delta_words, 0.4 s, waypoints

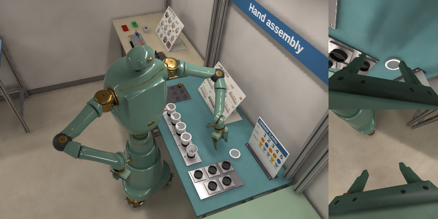R -222 1393 740, -1 100 1, 84 1 -55, 85. L 406 1464 1045, 20 95 -23, 75 0 66, 91. Base. Camera 1547, 1 73 68, 100 -2 0

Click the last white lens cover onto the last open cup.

R right 0 L right 101 down 44 near 21 tipnear 2 tipright 1 B500500500
